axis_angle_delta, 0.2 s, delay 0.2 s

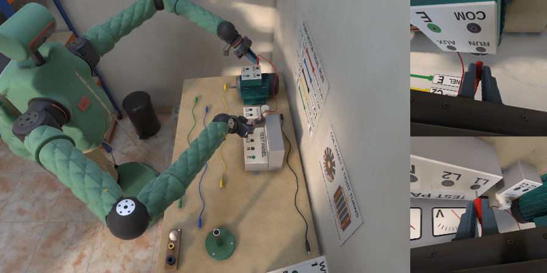R 878 -56 908, 55 46 -70, -64 77 0, 11. L 927 303 1010, 67 -25 -70, 34 94 0, 11. Base. Camera 830 -833 1842, -13 61 -78, 99 5 -13

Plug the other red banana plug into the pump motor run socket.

right position: 0.0 0.0 -0.1; gripper: 0.0
left position: 0.0 0.0 -0.1; rotation: 0.62 0.78 -0.13 0.1; gripper: 0.0
base: 0.0 0.0 0.0
